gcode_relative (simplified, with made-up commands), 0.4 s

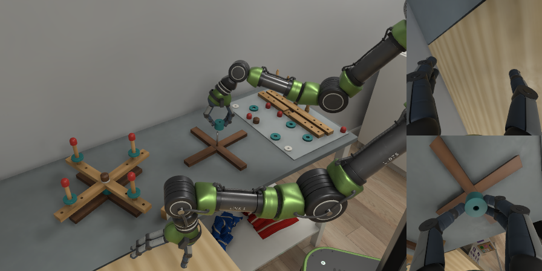R 687 -190 130, 0 -1 -100, -89 -45 1, 30, tips 0 -23 143, 12 24 146, -12 24 146. L 673 472 151, 49 20 -85, -78 -33 -53, 126, tips 0 75 145, 12 -74 147, -12 -74 147. Base. Camera 398 1017 1033, 22 -76 -62, -96 -29 1

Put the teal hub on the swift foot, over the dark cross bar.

T1 G91 G1 X0.6 Y5.0 Z-1.3 A0.0 B0.0 C0.0 S15.3
